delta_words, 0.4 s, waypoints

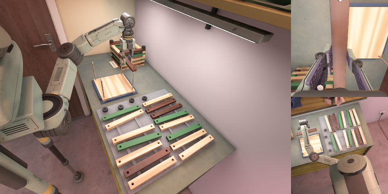R -79 466 834, 0 100 0, -87 0 -49, 29. Base. Camera 674, 7 69 72, 100 -10 0

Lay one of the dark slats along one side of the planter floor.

R down 108 near 2 tipaway 0 close 10 B500500500
